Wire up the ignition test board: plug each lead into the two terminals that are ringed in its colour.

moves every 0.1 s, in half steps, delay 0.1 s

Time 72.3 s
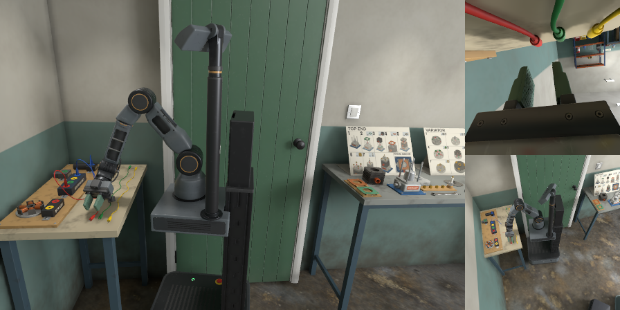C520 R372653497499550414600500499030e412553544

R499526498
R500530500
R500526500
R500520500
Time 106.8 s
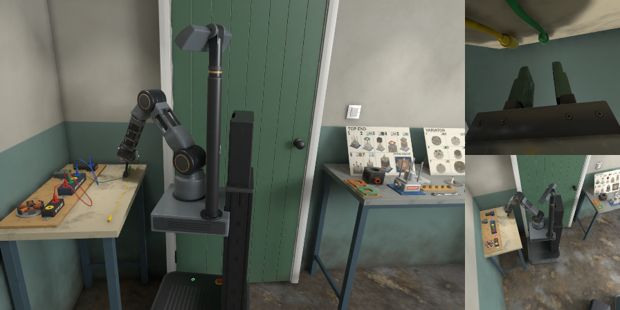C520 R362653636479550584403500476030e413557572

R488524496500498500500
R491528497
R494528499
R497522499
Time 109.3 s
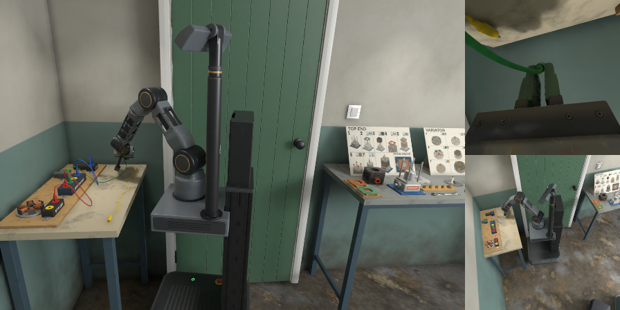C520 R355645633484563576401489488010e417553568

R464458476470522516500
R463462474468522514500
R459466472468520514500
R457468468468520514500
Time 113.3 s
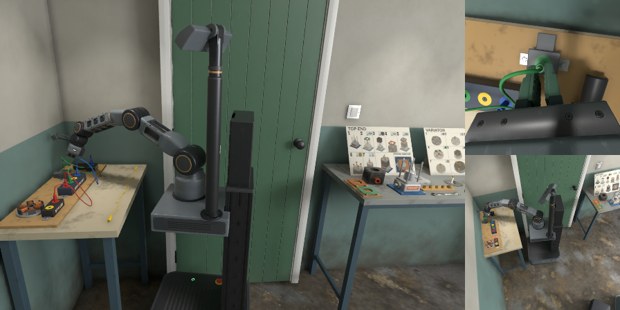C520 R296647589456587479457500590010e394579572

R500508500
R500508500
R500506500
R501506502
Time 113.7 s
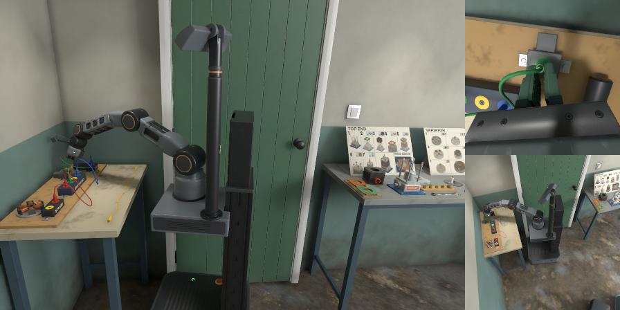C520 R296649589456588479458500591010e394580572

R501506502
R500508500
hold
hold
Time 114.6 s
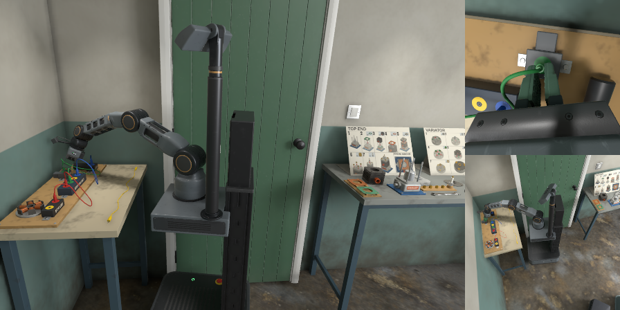C520 R296651589456587479457501590010e393581572

R497528499
R498530501
R500530500
hold
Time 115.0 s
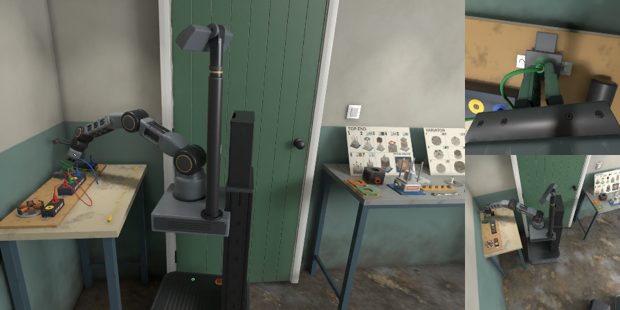C520 R296652589454586478457500590011e393581572

R503526501
R500514500
R500506500
R500502500
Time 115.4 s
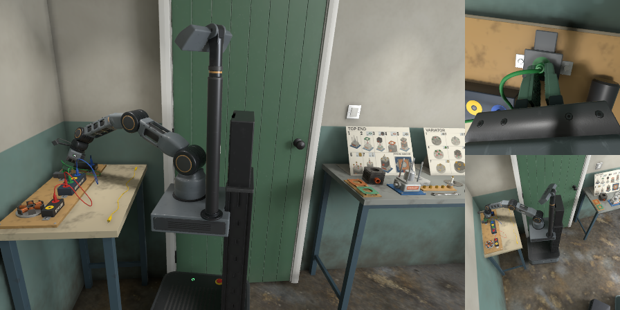C520 R296653589455587479458500591011e393581572

R499498498
hold
R499496498
hold
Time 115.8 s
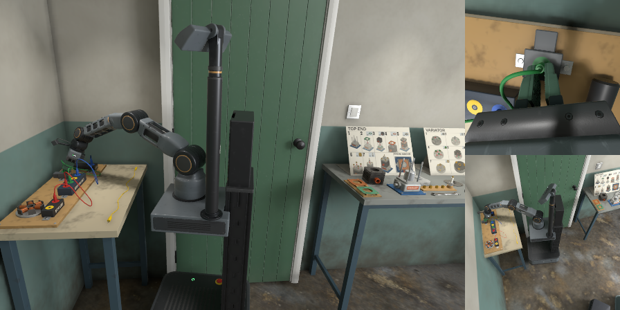C520 R296653589456588479458500591011e393581572

hold
R498496501500500500510
R498496501500500500508
hold
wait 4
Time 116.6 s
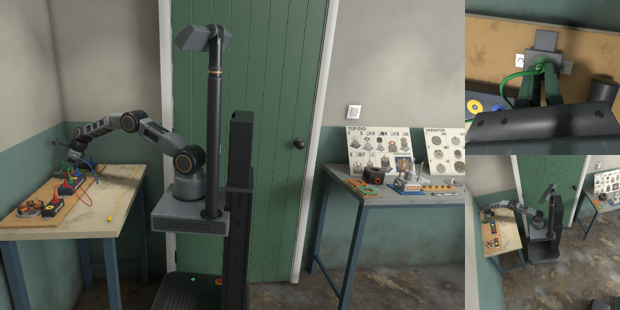C520 R296653589457588479458501591011e393582572

hold
hold
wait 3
R503502501
hold
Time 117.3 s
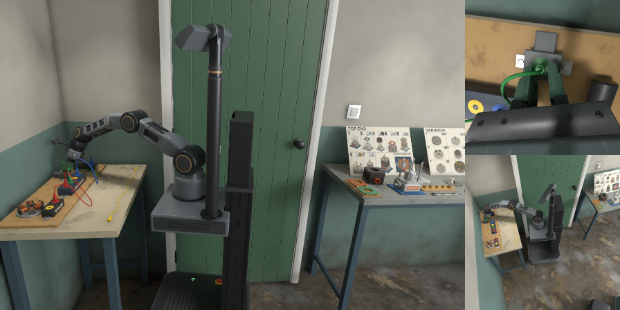C520 R296652589457588479458500591019e393582572

R500500500
hold
hold
R504478502
R511450505
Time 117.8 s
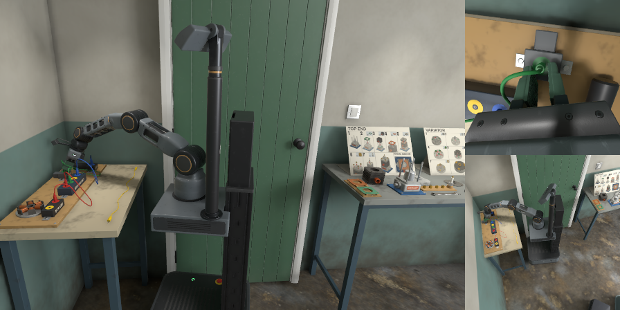C520 R296651589457588479458500591019e394581572

R521422510
R529408514502498499500
R541406521508494494500
R550414529519488489500
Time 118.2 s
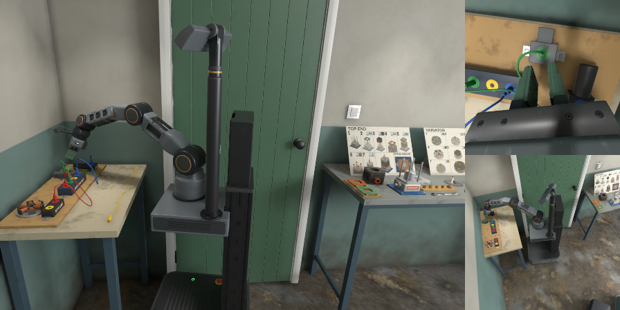C520 R301635591457588480457499590019e398573571

R557432534524482486500
R558454536528480484511
R559472538529480483500
R560482537530480484500
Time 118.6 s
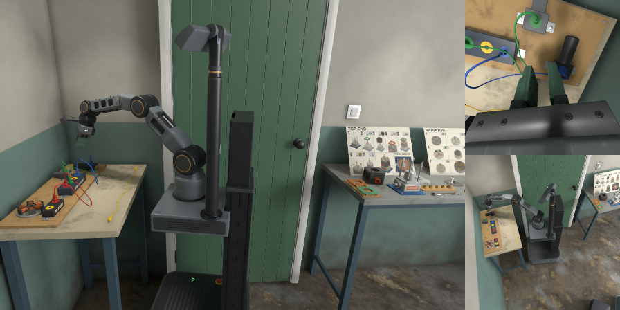C520 R313622599468594492445488583019e406563570

R559494535528480484500
R558500536528480484500
R558508536529480483500
R560510537530480484500
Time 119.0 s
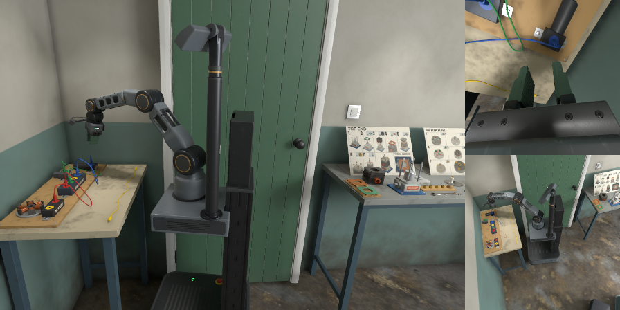C520 R327621608480597511430478568030e413556568

R559514535529482486500
R557518534529482486500
R555522533529480483500
R555526533529480483500
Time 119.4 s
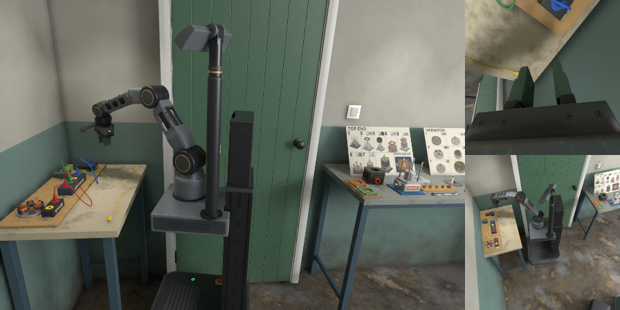C520 R338624614487595528420474553030e418552567

R553526532529482486500
R552528530529482486500
R550530529528482484500
R549532527529480483500
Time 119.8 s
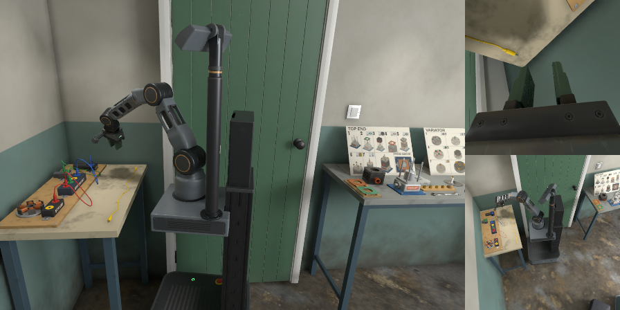C520 R350630621492589546410474535030e422549565

R547532527530480484500
R546534525529480486500
R543534524529482486500
R542534523528482484500
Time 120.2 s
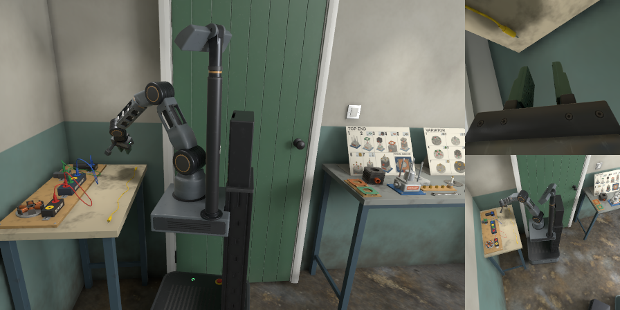C520 R360637627494578563403479516030e424548565

R538534521529482483500
R534534518530480484500
R530534516530480484500
R523532513529480486500
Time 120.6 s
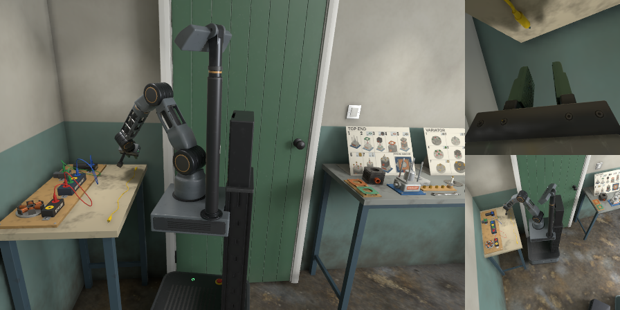C520 R368645631492563577401489498030e422549566

R514528507523484487500
R509524503518488491500
R506522501513492494500
R504522502
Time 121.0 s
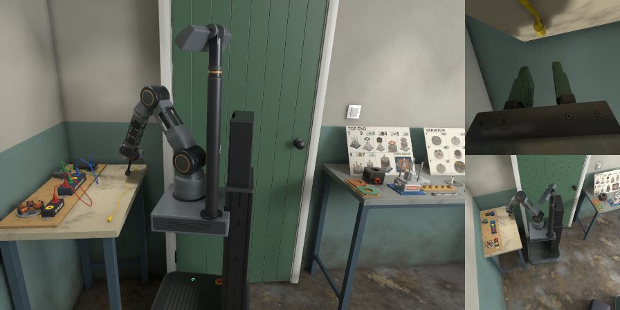C520 R371651632488551585401499487030e418553569

R501514502
hold
hold
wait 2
R494506499500500500492
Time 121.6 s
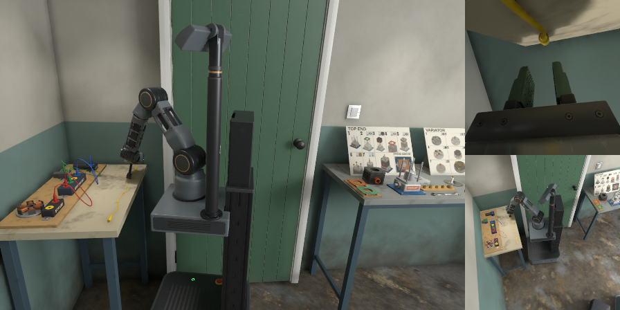C520 R372653632487550586401500486030e416555570

R489514498
R486524497
R492530498
R494528499
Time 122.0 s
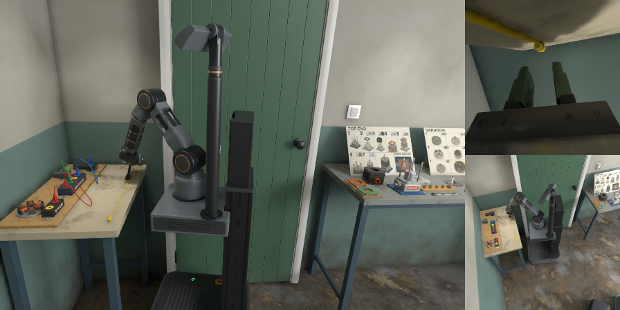C520 R370656632488550586401500486027e413557571

R497522499
R500516500
R502508499
R502504499
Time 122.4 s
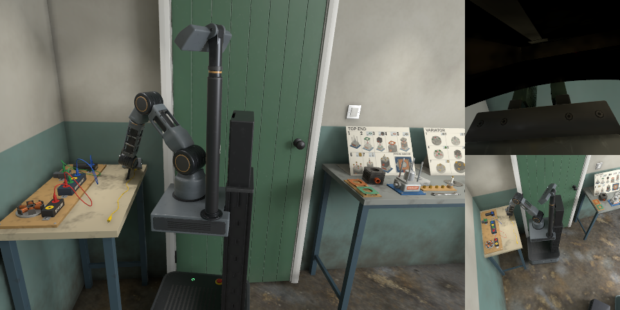C520 R369661632487550586401500486022e410560572

R500502500
hold
R500500500502500499478
hold
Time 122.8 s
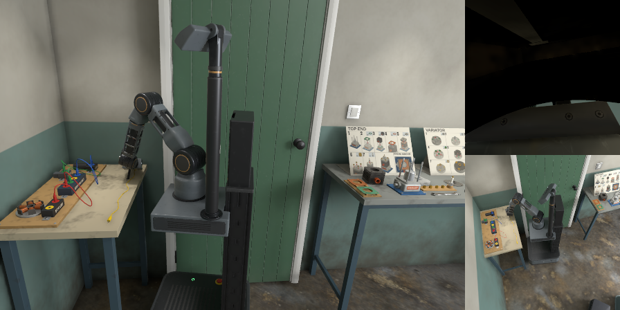C520 R369661632487550586401500486022e409561572

R500500500500500500500
hold
hold
hold
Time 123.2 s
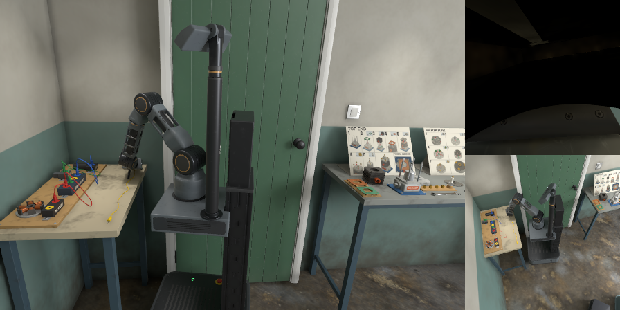C520 R369661632488550586401500486011e409561572

hold
hold
R498482497497502502500
R494466492493504504500
R490458485484510508500
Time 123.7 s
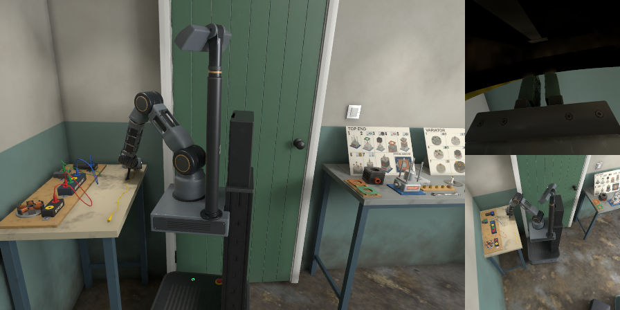C520 R369659631488551585401499487010e410560572

R484460479476516514500
R479462476472520516500
R478462471472520516500
R475464466471520514500
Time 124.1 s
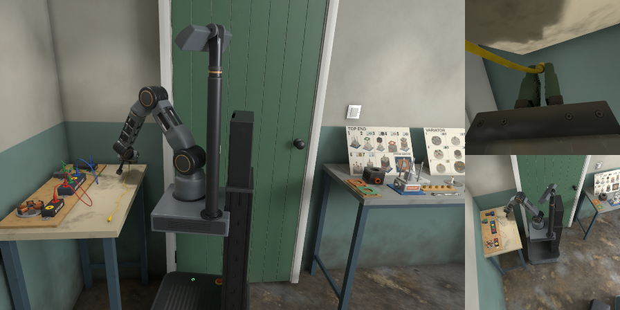C520 R365651627492564577401488500010e417553567

R473464463471520514500
R472468461472520516500
R471468460471520517500
R469468458472520516500
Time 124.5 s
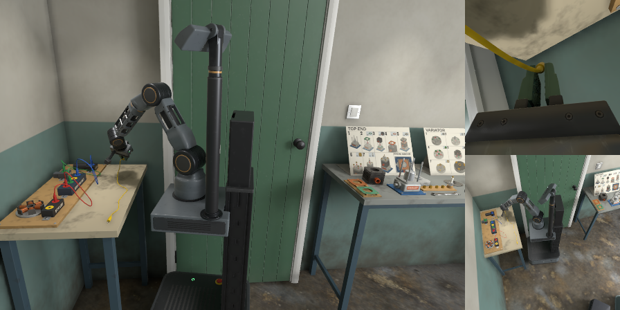C520 R360643619494578563404478518010e421549563

R467468457472520516500
R468470456472520516500
R467470455471520517500
R466472453470518516500
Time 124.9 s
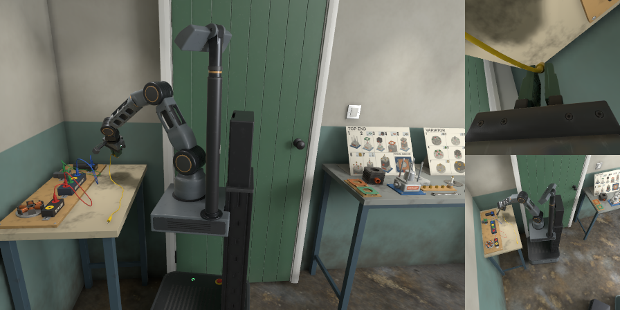C520 R353636609492588547411472537010e424547561

R465474451471518514500
R465474451472520516500
R463474452472520516500
R463476452472520516500
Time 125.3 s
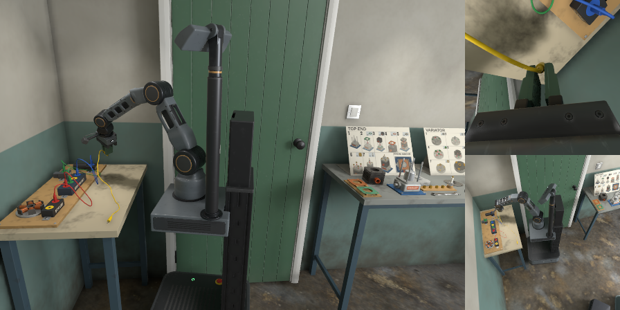C520 R345630599487595529422472556010e424547560

R465480451472520516500
R465482451472520516500
R463484452471518517500
R463488452471518517500
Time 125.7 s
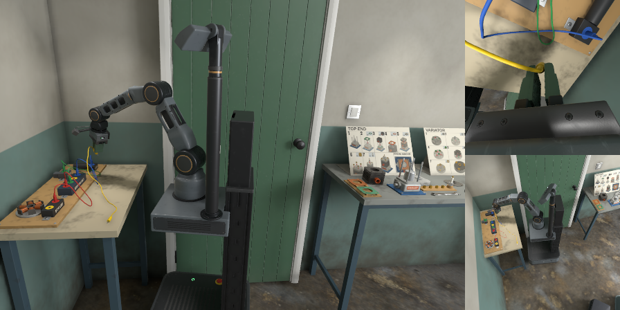C520 R337626588478597511434477572010e424547559

R465490451472520516500
R465496451471520514500
R466502453472518516500
R466508456472520516500
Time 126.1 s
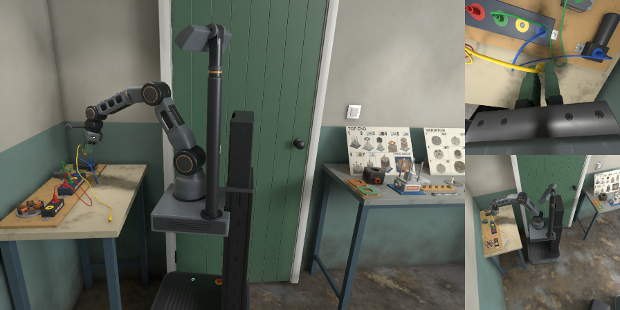C520 R328625576466594493450488586010e422548558

R469518458472520516500
R472540461476516514500
R474560465481512511500
R482566476490506507500
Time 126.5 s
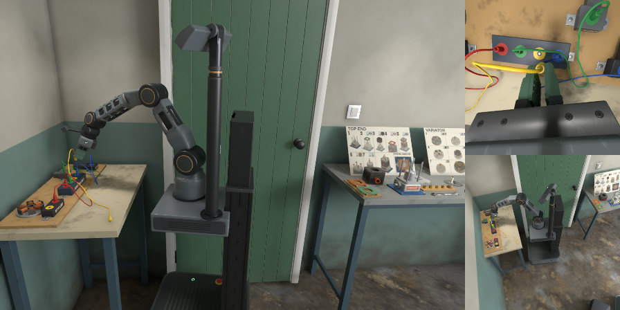C520 R323631569456588483461498592010e419549558

R492562491
R499548498
R500532500
R500516500
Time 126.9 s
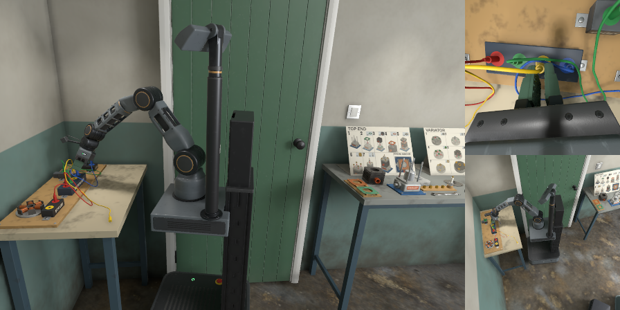C520 R321643566454587481462500593010e413553559

hold
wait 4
R499498498
hold
hold
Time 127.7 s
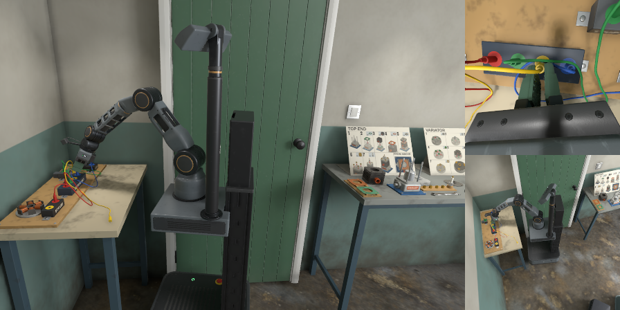C520 R321644566454587481462500593010e413554559

hold
hold
hold
R500508500
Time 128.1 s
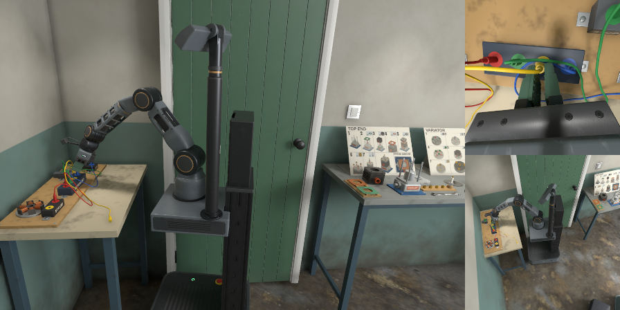C520 R321644566454587481462500593010e413554559

R501516497501500497500
R501516497
R500510500
R500508500
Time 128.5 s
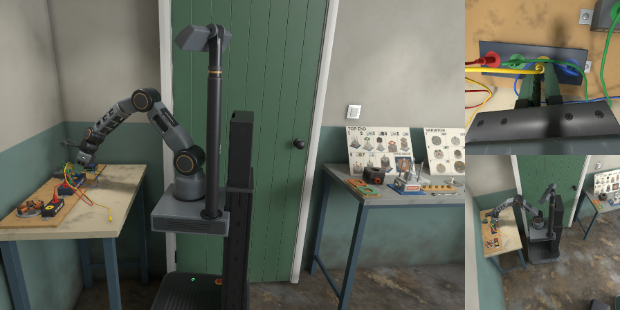C520 R321646566455587481462500593010e411555559

R500508500
R500508500
R500506500
R500506500
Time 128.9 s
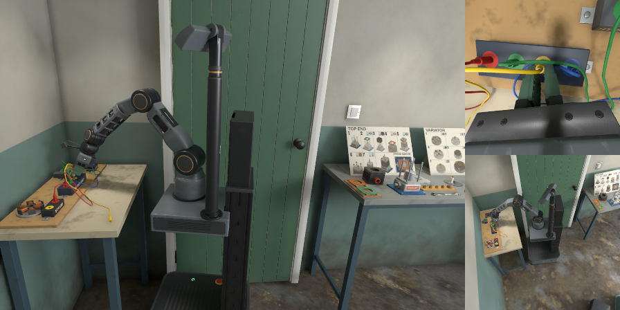C520 R321648566455587481462500593010e411555559

R500506500
hold
R500504500
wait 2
R500512500
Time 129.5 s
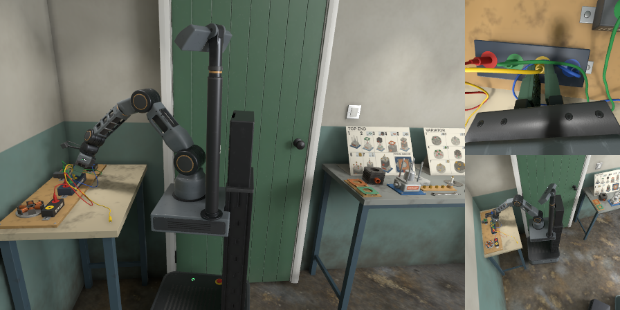C520 R321649566455587481462500593010e410556559

R500520500
R499526498
R499526498
R500528500
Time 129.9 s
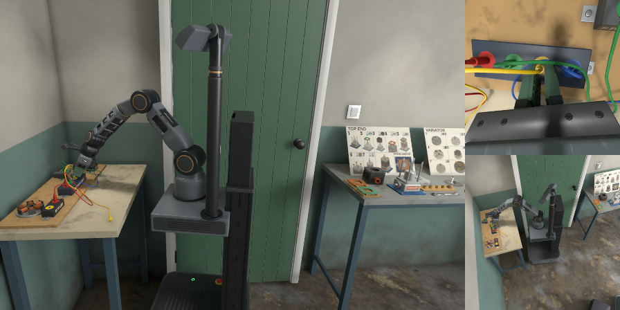C520 R321650566454587481462500593010e410556560

R500522500
R503520501
R503518501
R503514501
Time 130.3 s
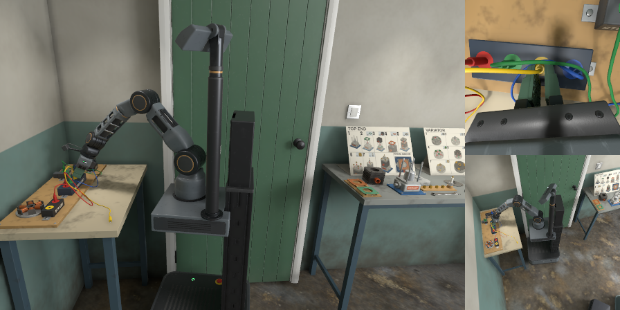C520 R321651566453586481462500593010e409557560

R502508499
R500504500
R500500500
R500498500
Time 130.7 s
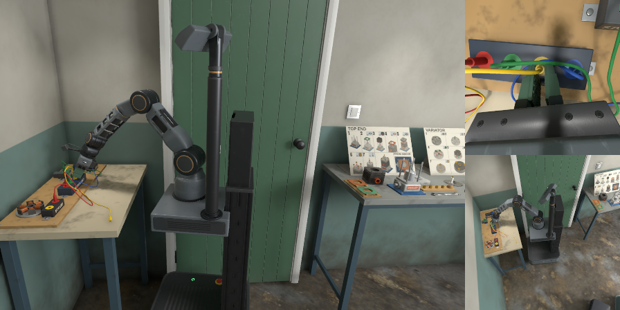C520 R321651566454587481462500593010e409557560

hold
hold
R500498500500500500510
R500498500500500500509
hold
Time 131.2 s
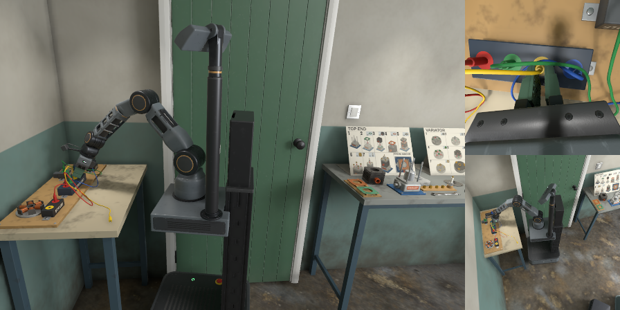C520 R321651566455587481462500593010e409557560

hold
hold
hold
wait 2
R507478500
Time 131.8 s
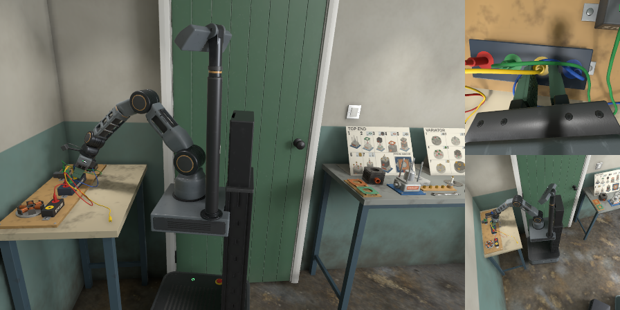C520 R321651566455587481462500593019e409557560

R517454501500502500500
R534434489498506494500
R548428475494510487500
R555440463491514479500
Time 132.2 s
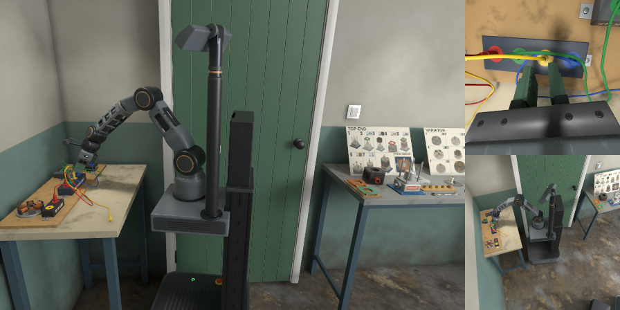C520 R325642565456588482464501593019e415552558

R556460458488520472500
R555476453487522470500
R555482449487522470511
R555490446486522468500
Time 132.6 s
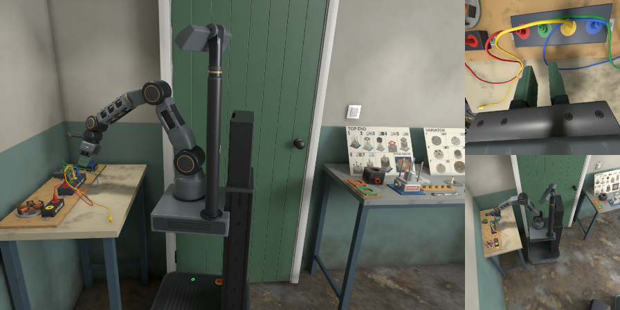C520 R336633557469593480478514597019e425545554

R553496446486522468500
R554498444489522469500
R554502444489522469500
R552504444487522470500
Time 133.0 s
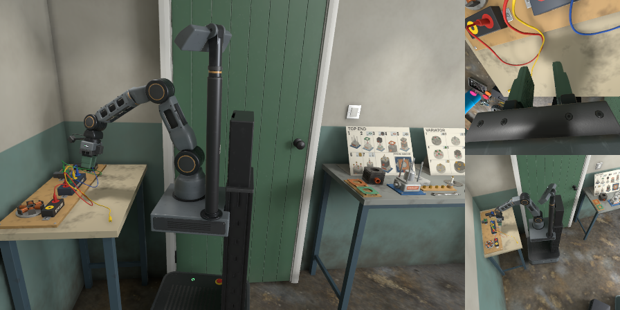C520 R348631545487596475499525597030e429543551

R552508444487522470500
R550510445487522470500
R550512445487522470500
R548512446487522470500
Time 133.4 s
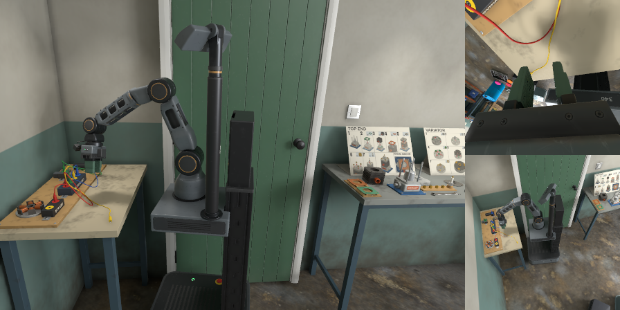C520 R361633532505594467524531592030e431543548

R548514446486522471500
R545514448486522471500
R543516449487522470500
R542518451487522470500
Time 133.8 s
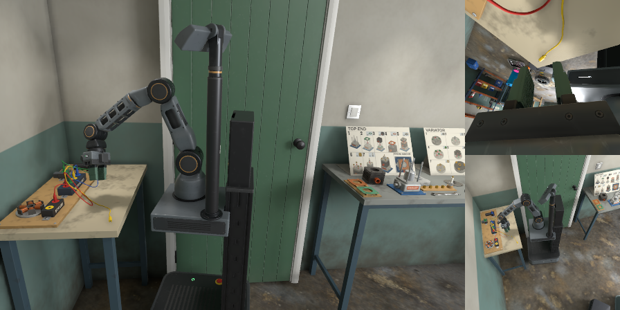C520 R370635522517589457544532584030e431543546

R540520452487522470500
R539520454487522470500
R536518457487522470500
R534520461488522472500
